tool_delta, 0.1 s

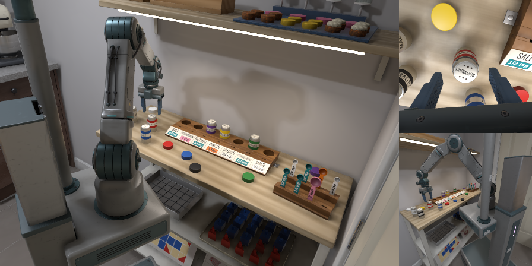R -190 599 1211, 1 100 0, 97 -1 -26, 66. Base. Camera 1544, 3 50 86, 100 -6 0

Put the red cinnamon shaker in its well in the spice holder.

R499500510 B500500500
